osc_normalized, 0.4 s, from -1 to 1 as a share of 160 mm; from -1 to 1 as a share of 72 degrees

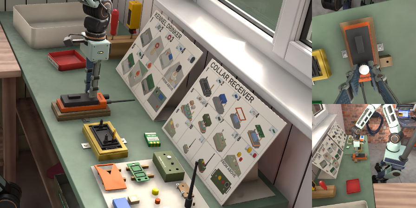R 408 148 904, 0 1 -100, -41 91 0, 23. Base. Camera 415 -1330 1697, 12 87 -49, 99 -7 13

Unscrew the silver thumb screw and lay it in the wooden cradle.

[0.004, -0.004, -0.016, 0.004, 0.002, 0.004, 0.51, 0.000, 0.000, 0.000]
